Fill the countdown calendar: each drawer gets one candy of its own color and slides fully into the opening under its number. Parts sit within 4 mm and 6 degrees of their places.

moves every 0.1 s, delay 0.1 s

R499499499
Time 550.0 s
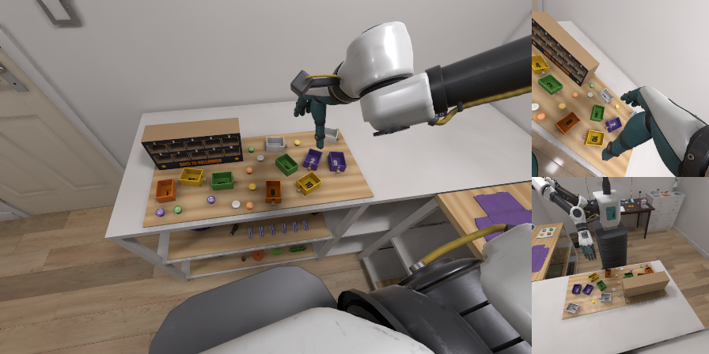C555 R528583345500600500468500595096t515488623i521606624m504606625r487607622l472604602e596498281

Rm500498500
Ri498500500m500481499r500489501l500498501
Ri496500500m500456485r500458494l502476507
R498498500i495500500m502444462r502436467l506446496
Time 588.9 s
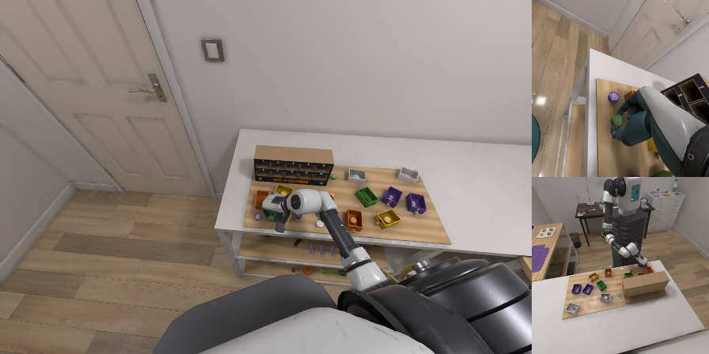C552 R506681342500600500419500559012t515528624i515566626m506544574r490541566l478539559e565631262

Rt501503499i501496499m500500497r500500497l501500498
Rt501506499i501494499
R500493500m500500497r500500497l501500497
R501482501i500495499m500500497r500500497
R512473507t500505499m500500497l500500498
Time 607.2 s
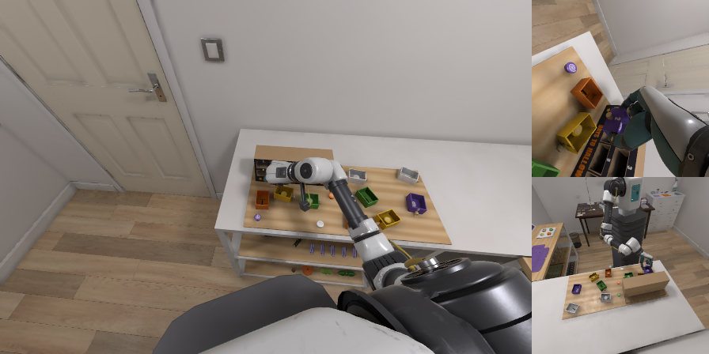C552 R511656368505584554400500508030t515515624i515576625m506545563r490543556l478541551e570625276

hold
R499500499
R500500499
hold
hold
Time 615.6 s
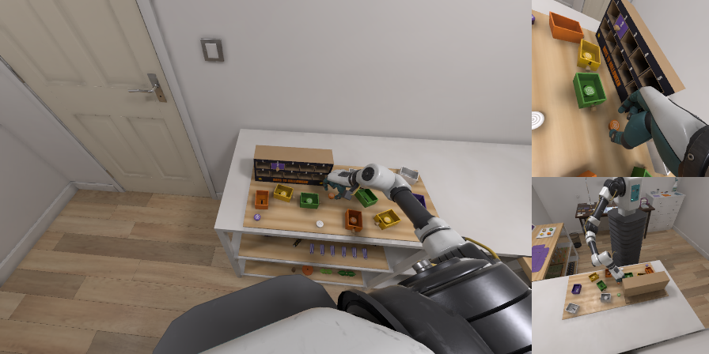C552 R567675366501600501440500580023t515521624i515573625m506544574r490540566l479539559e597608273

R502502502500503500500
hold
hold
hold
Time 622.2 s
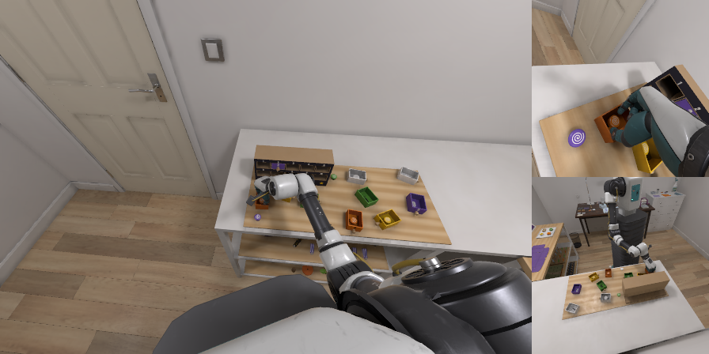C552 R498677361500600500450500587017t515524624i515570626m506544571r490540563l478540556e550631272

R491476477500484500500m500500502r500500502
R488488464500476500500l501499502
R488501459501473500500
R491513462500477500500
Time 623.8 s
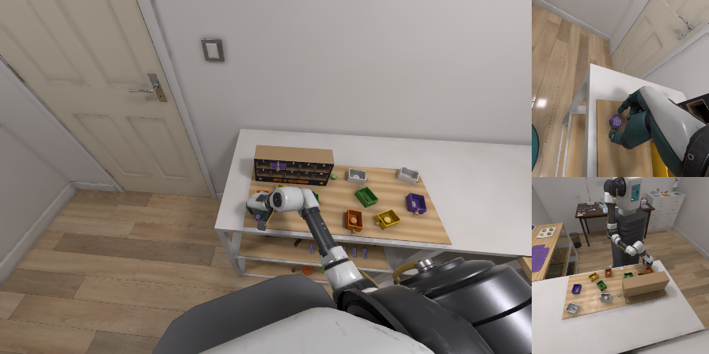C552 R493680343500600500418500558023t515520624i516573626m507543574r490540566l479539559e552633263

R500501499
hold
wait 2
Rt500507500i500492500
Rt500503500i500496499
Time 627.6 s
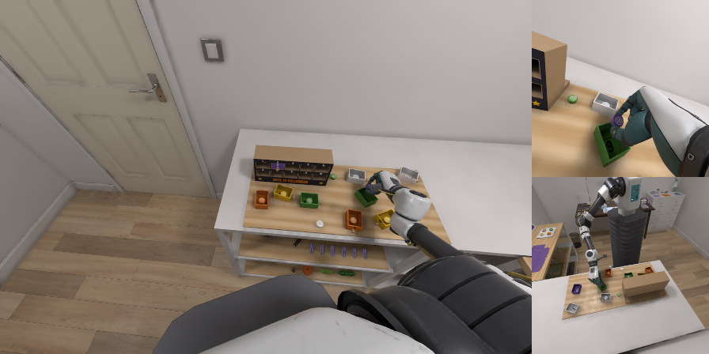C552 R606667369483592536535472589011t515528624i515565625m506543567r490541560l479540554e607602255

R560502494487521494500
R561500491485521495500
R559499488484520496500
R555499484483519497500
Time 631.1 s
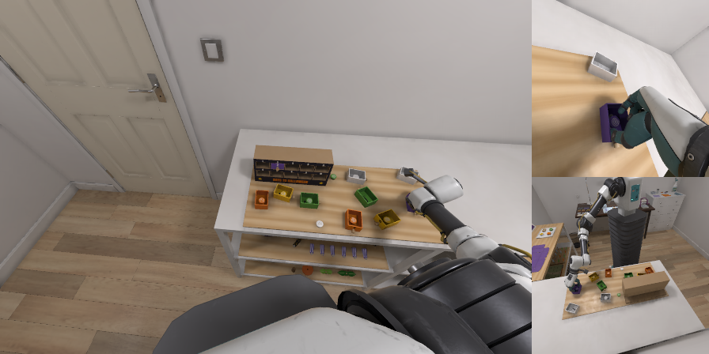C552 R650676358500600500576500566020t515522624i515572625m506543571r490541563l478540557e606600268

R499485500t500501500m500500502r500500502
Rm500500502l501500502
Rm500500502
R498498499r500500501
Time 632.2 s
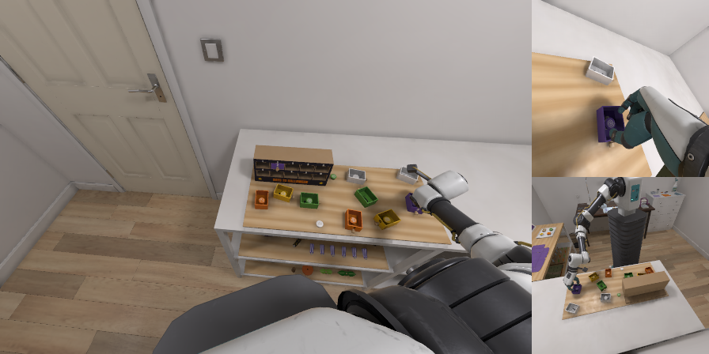C552 R650672358500600500576500566021t515522624i515572625m506544574r490541566l479539559e609596267

hold
R500496499500506500500t500487500i500512500
R500495498501512501500t500485500i500514500
R500493496501520501500
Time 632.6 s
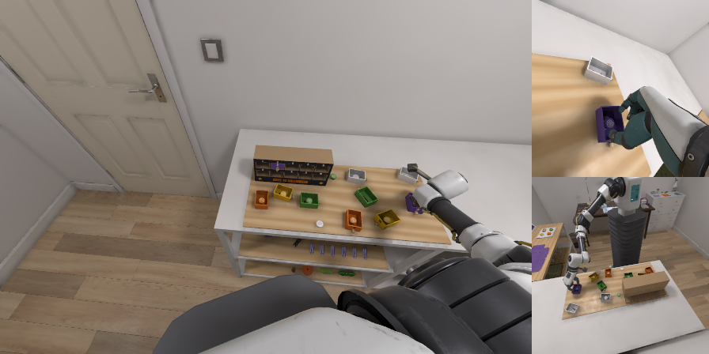C552 R650671358500600500578500562029t515516624i515578625m506544574r490541566l479539559e609596267

R500493495502525502500
R499493494503530502500
R498494492504532502500
R496496490504533501500
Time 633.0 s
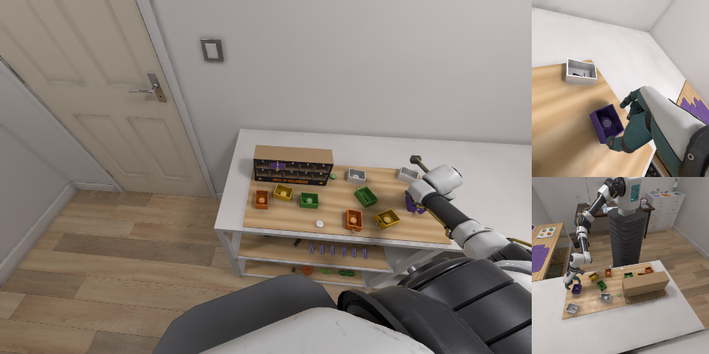C552 R650670356498600504595501533043t515507624i515586625m506544575r490541566l479539559e608597269

R496498490504533500500
R494501491505531499500
R494502491505527498500
R494504492504521498500
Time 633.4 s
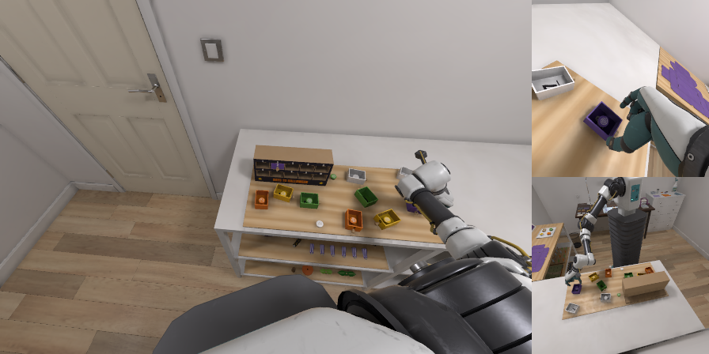C552 R649670353500599511600501491043t515507624i515586625m506544575r490541566l479539559e603602272

R496505494502516499500
R497503497501509499500
hold
hold
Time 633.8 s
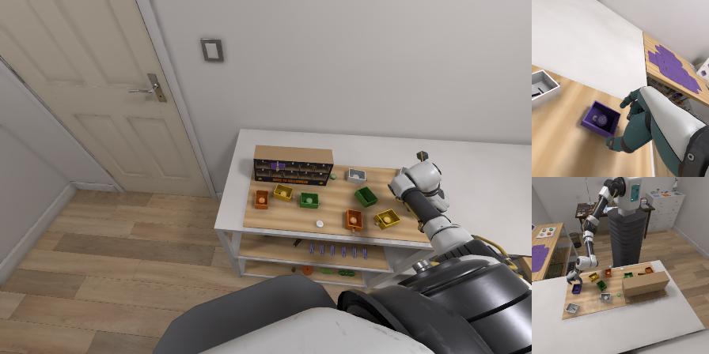C552 R648672351504599514596500472043t515507624i515586625m506544575r490541566l479539559e599606274

hold
R500507500500499500500
R500515501500498501500
R499518501
R499512502
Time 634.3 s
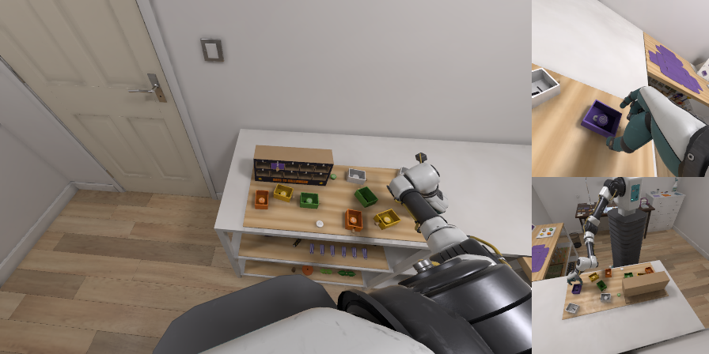C552 R649675351504599514596500473043t515507624i515586625m506544575r490541566l479539559e597608276

R499505501
hold
hold
hold
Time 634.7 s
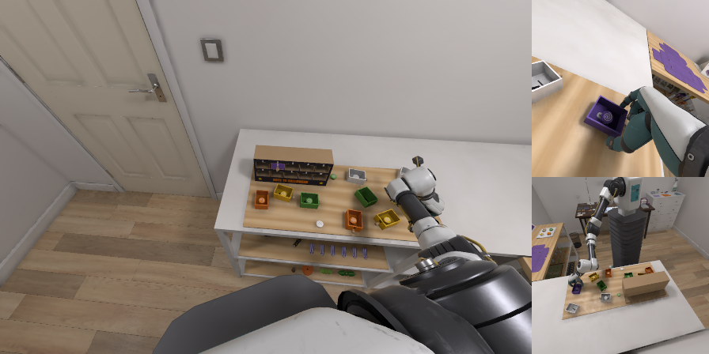C552 R649679352503599514596500474043t515507624i515586625m506544575r490541566l479539559e594609278

Rt500514500i500487500
hold
Rt500513500i500488500
Rt501500500i500498500
Rt501505499i501492499m500500498r500500499l500500499
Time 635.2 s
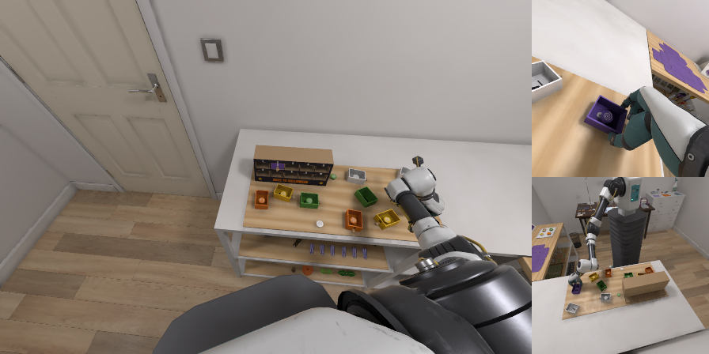C552 R649678352503599514596500474030t515515624i515578625m506544575r490541566l479539559e594609278

Rt501511498i502487498m500500497r500500497l500500497
R499493499501500500500t500514498i501486498m500500497
R498484500502501500500t500516498i501485498m500500497r500500497
R487476504503502499500m500500497r500500497l501501498
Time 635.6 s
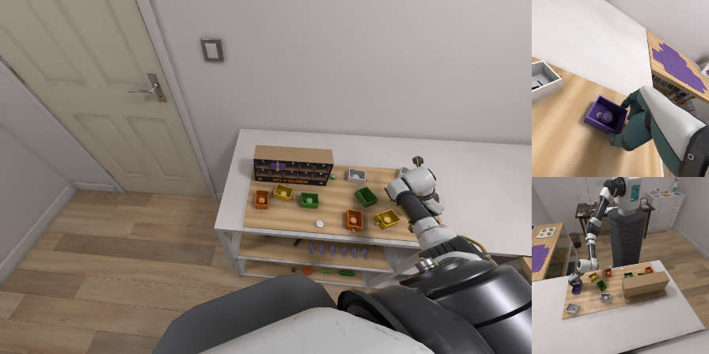C552 R649678352503599514596500474030t515515624i515577625m506544572r490541563l479539557e594609277

R468474511505503499500t501515498m500500497l501501498
R448477516506502499500m500500497r500500497l501501498
R436482516m500500497l500500498
R429487514502499500500m500500497r500501497l500500498
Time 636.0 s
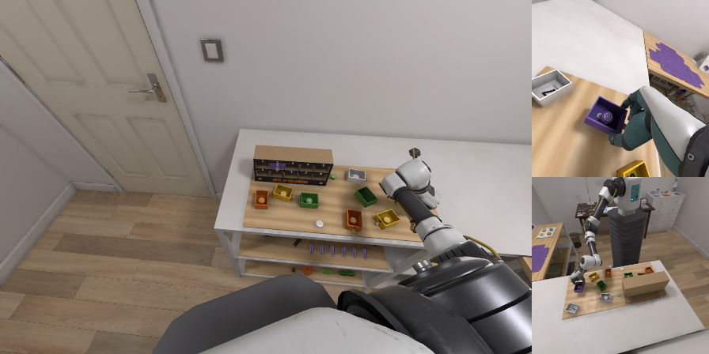C552 R639670356505598520596501471029t515516624i515577625m506544568r490541560l479540554e596608274

R428491512501498500500
R428495508501497500500m500500497r500501498l500501498
R429497506501497500500
R428498503500497500500
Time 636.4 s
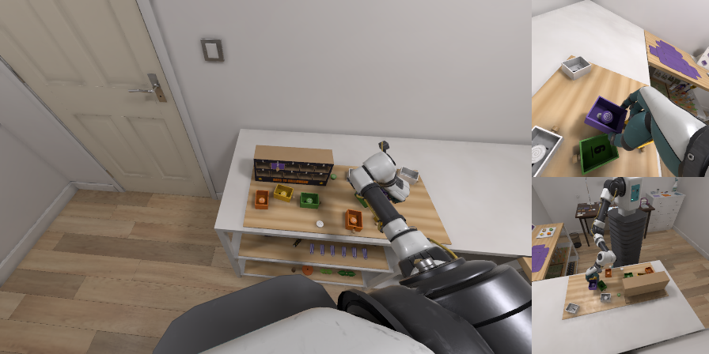C552 R612666360505597522596501473029t515516624i515577625m506544565r490541558l479541552e584618275

R428498502500496500500m500501499r500501499
R428499501500496500500
R429499500500496500500
R429499501499496500500
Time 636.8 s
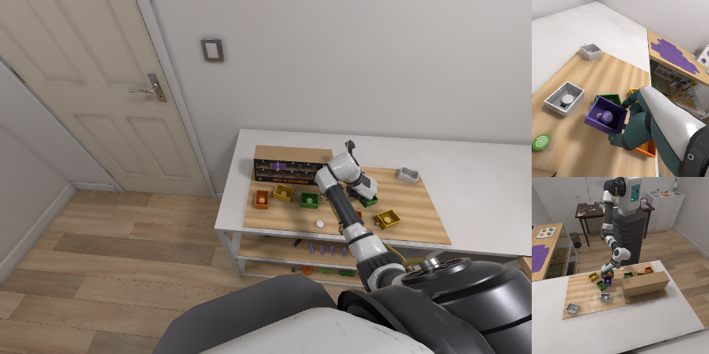C552 R585666361504597523597501477030t515516624i515577625m506545563r490542556l478541551e563627276

R429499501499495500500
R430500504499493501500
R434502505499493500500
R445503508498494500500
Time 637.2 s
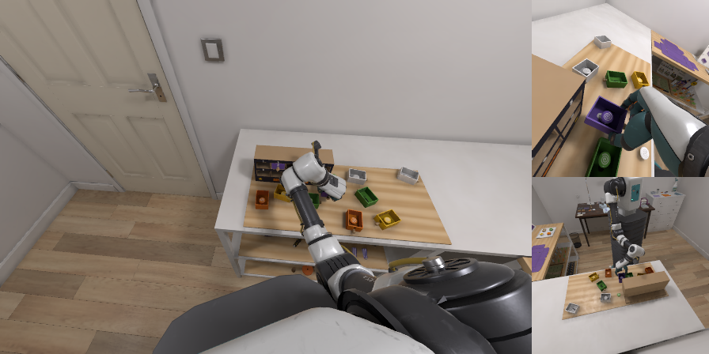C552 R558666362503598521599501484030t515516624i515577625m506545563r490542556l478541551e541630276

R458505510498495500500
R475503509498496500500
R489502504
R497499501
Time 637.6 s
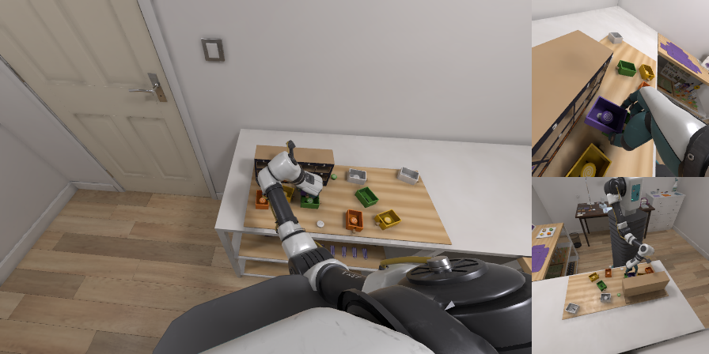C552 R541668365502598519600500491030t515516624i515577625m506545563r490542556l478541551e528628279

hold
hold
hold
hold
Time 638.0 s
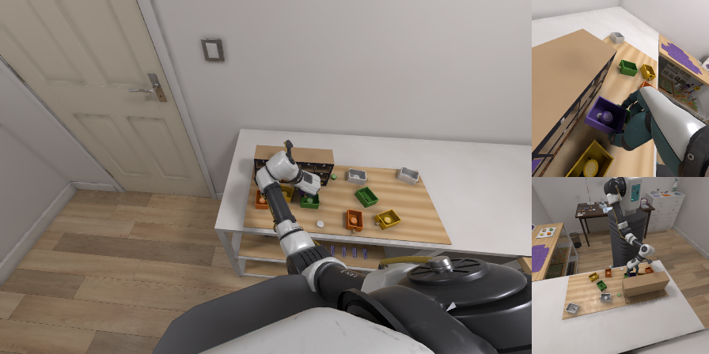C552 R540668366502598518600500491030t515516624i515577625m506545563r490542556l478541551e527627280

R500499498
hold
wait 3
R500497502497498500500
R502496504495497501500
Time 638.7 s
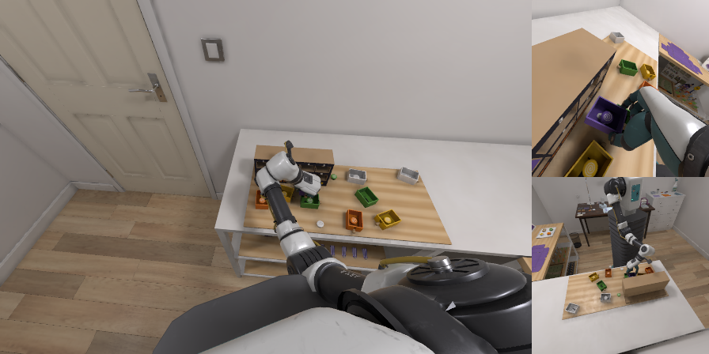C552 R541668366502598518600500491030t515516624i515577625m506545563r490542556l478541551e527627280

R503495506493496501500
R503495505492495501500
R502494504492495501500
R502494503491495501500
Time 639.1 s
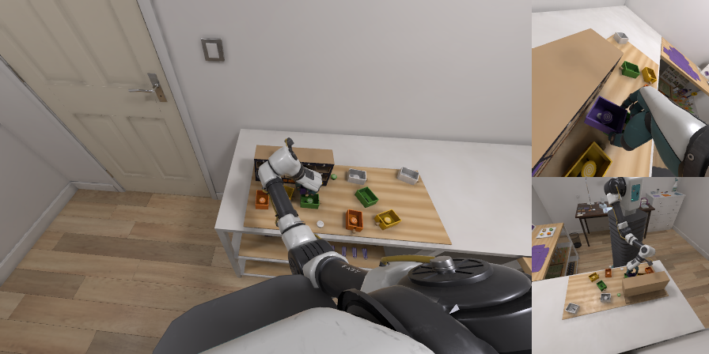C552 R542667367500599510600501496030t515516624i515577625m506545563r490542556l478541551e528626284

R502493503491495501500
R502494503494496501500
R501496503
R501496501
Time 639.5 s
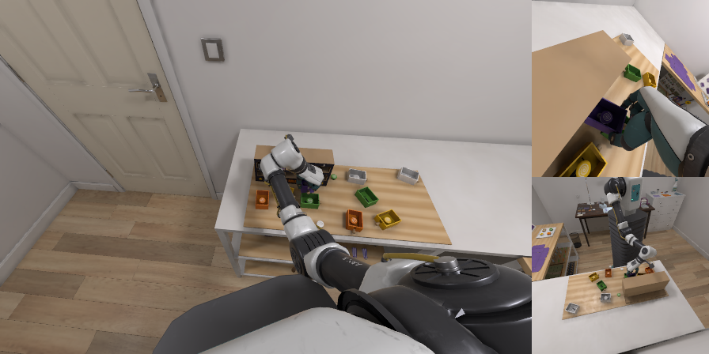C552 R543666369498600499600502503030t515516624i515577625m506545563r490542556l478541551e529623288

R501495501
R501495500
R501496501501500500500
R500499500504500499500
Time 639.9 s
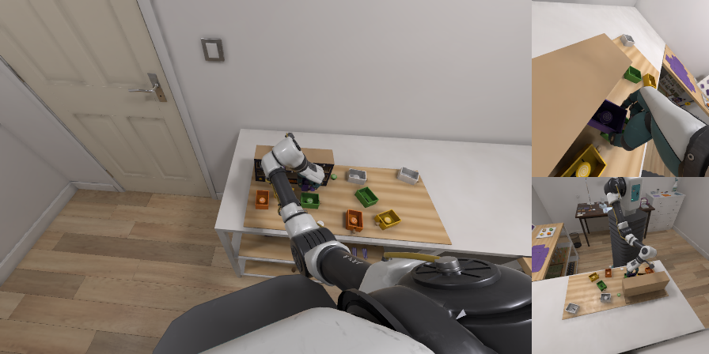C552 R543665369498600499600502503030t515516624i515577625m506545563r490542556l478541551e529623289

R500502500508501499500
R499504499510501499500
R499504499510502499500
R498504500510502499500
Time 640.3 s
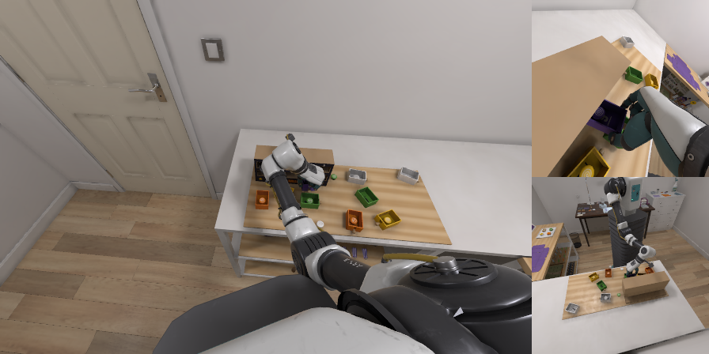C552 R543666370499600507600501502030t515516624i515577625m506545563r490542556l478541551e530625286

R497504501508503499500
R497502503506504499500
R497500504504505499500
R498499505503505500500
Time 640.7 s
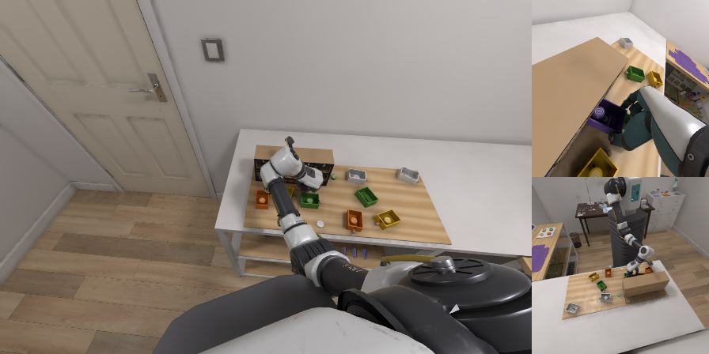C552 R543668372500598517600500499030t515516624i515577625m506545563r490542556l478541551e529626284

R498499505501504500500
R499499506
R499499506500502500500
R499498506
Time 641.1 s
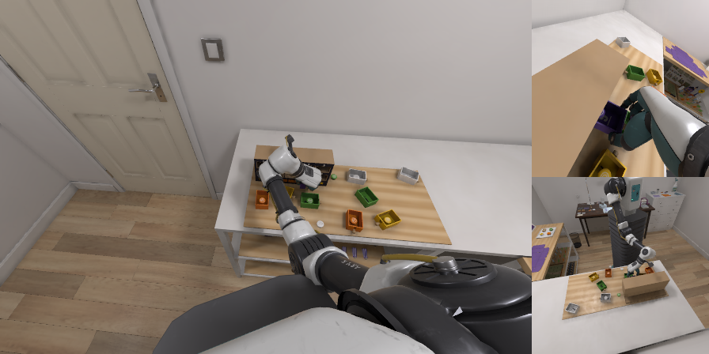C552 R542668374502598519600500493030t515516624i515577625m506545563r490542556l478541551e528624286

R499497505500502500500
R500498505
R500498505
R500498505
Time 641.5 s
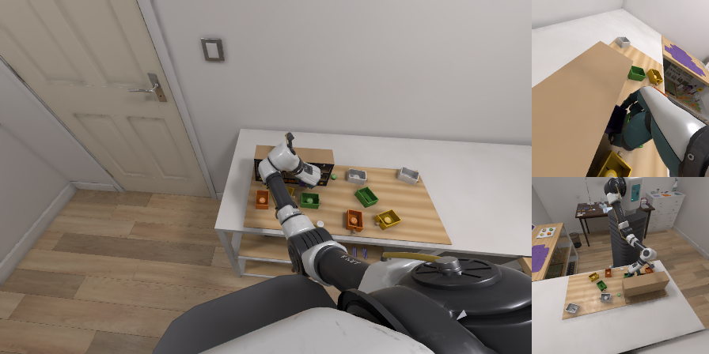C552 R542668376502598519600500491030t515516624i515577625m506545563r490542556l478541551e527622290

R500498504
hold
R499498501
hold
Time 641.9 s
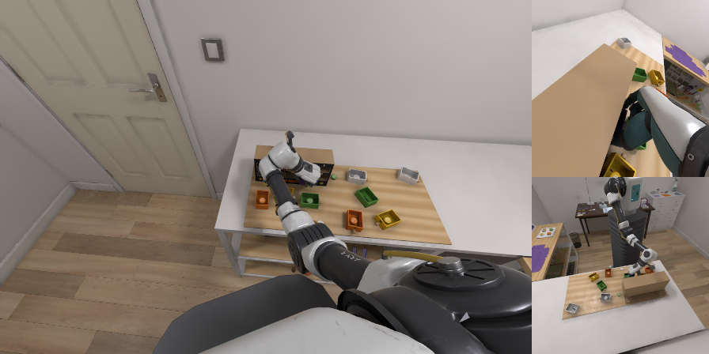C552 R542668378502598519600500491030t515516624i515577625m506545563r490542556l478541551e527621291

hold
Rt500514498r499501499
Rt500507499i501493499
Rt500499500i500501500r500499500
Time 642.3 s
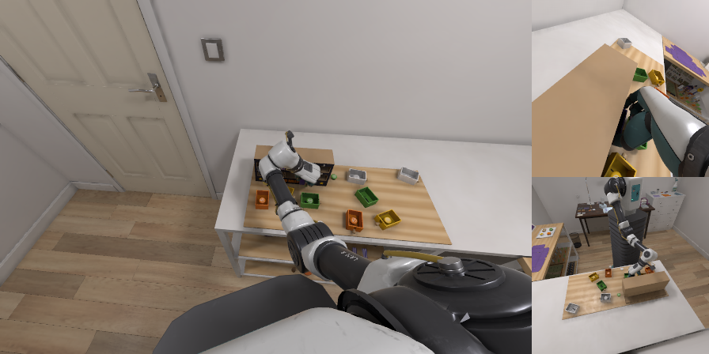C552 R542668379502598519600500491030t514516624i515577625m506545563r490543556l478541551e527621292

Rt500498500i500502500r501499500
Rt500496500i500504500
Rt500493500i500508500m500499503r500499502l500499502
Rm500500506r500499506l501497503
Rt501497500i500504500m500500506l500498505
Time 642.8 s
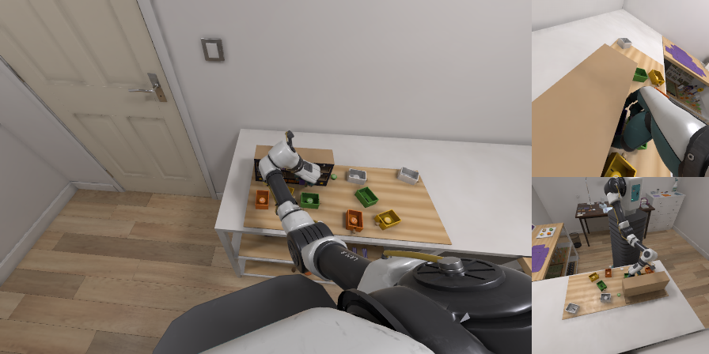C552 R542668379502598519600500491037t514511624i515582626m506545563r491542557l478541551e527621292

Rm500500506l500499503
R499498494i500499500m500499505r499500502l500500502
R498498488m500499504r499500502l501500502
R501501480m500500503
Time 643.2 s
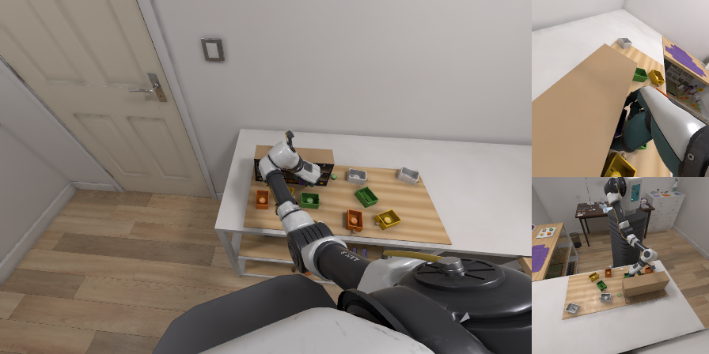C552 R542668378502598519600500491042t515508624i515586625m506544571r490541562l478539556e527621291

R506504475r500500502
R514506477m500500501r500500502l500500502
R521505485
R521503496
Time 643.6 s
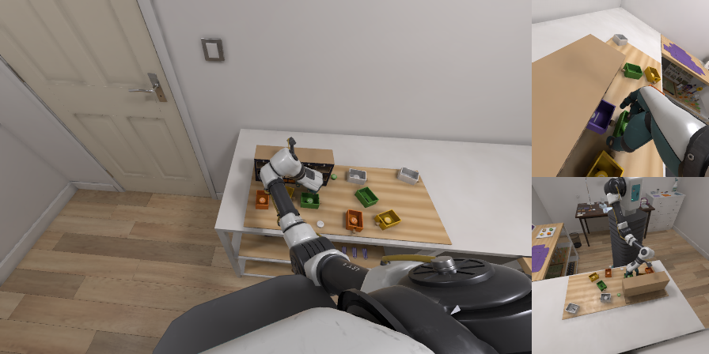C552 R544670370502598519600500491041t515508624i515585625m506544574r490541565l479539558e530626284

R515501504
R508499512r500499501
R504498519
R502497521
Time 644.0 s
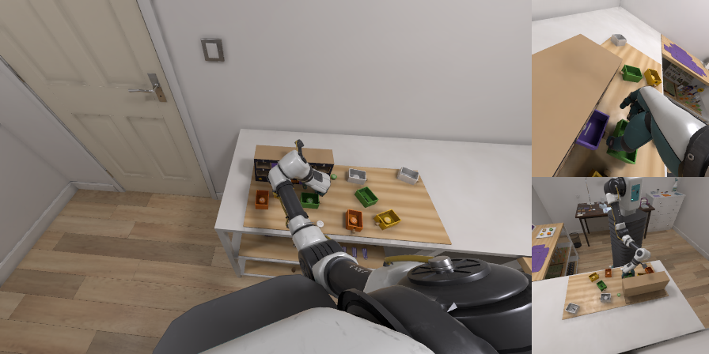C552 R551671371502598519600500491041t515508624i515585625m506544574r490541566l478539559e534627284

R501498517
R500498510
hold
hold
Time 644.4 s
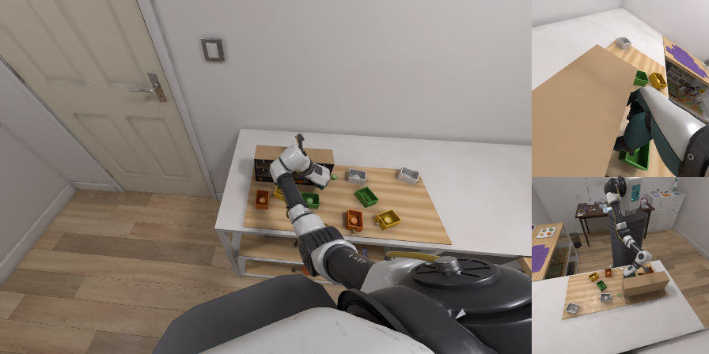C552 R552671378502598519600500491041t515508624i515585625m506544574r490540566l479539559e534623290

hold
hold
R499496491t501499500i501501500
R500495484500499500500i500501500
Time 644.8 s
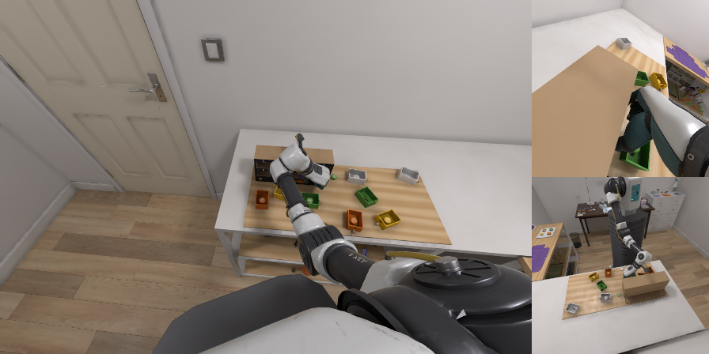C552 R552671378502598519600500491041t515508624i515585625m506544574r490540566l479539559e534623291

R511495483498492503500i500501500
R525496490496484507500
R537496501494475508500
R540497509493470508500
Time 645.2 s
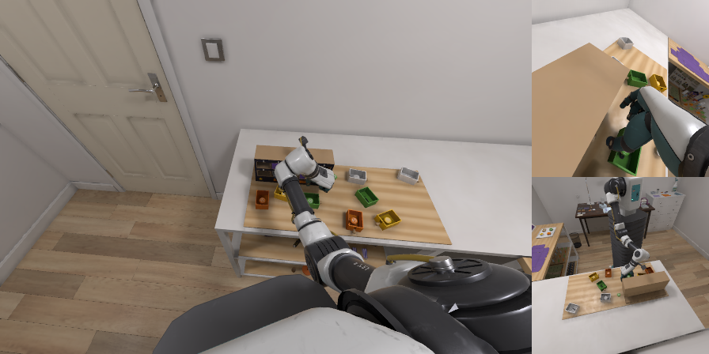C552 R556670373496599517600504501042t515507624i515586626m506544574r490540566l479539559e540627285

R539496514494467506500
R537496515496466505500
R535495515498466503500
R536495514499466501500
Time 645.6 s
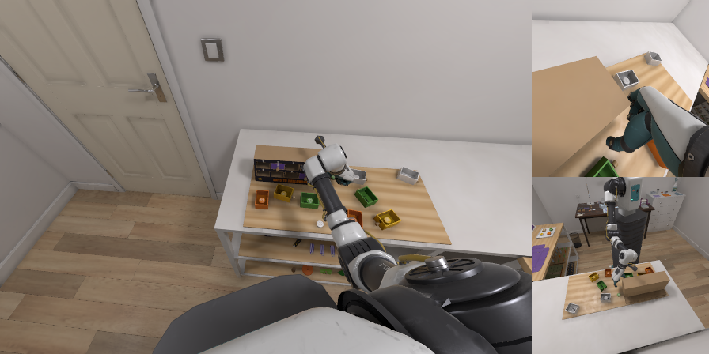C552 R570669378483598504590514541042t515507624i515586626m506544574r490540566l479539559e559625284

R537494515500466500500
R539495515501466500500
R541497514504468500500
R543499513506471499500
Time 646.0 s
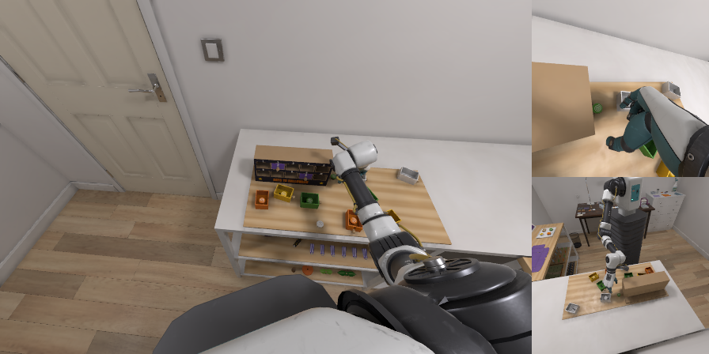C552 R584668383482598495563515576042t515507624i515586626m506544574r490540566l479539559e575618285

R543502511509475498500
R540503510510479498500
R532507507509486498500
R522508505507491498500
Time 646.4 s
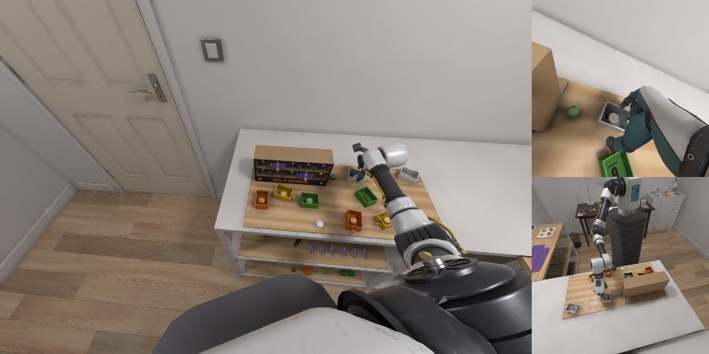C552 R600669388485599499533506594042t515507624i515586626m506544574r490540566l479539559e586611286

R510506502505496499500
R503502500
hold
hold
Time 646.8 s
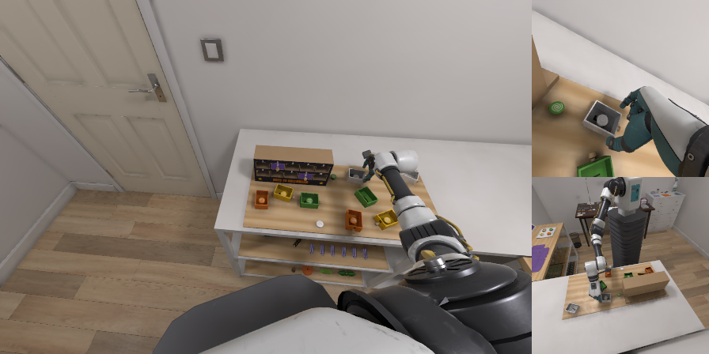C552 R606672390487599505525499597042t515507624i515586626m506544574r490540566l479539559e587609287

hold
hold
hold
R498498498
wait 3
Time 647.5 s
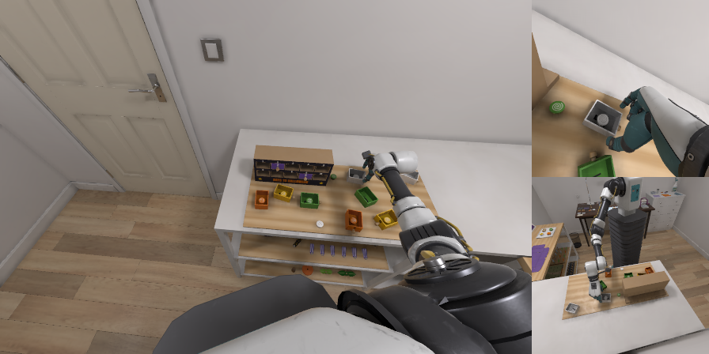C552 R606672390487599505526499597042t515507624i515586626m506544574r490540566l479539559e587609287

R500498500499500500500
R501500501
R500506501
R498512501
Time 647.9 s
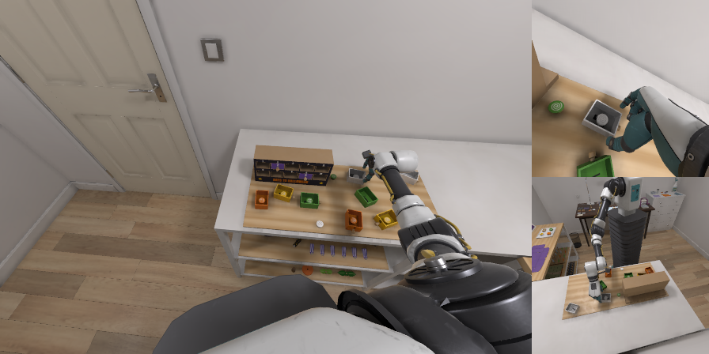C552 R607673390486599504526500597042t515507624i515586626m506544574r490540566l479539559e587609288

R497513500
R497510499
hold
hold
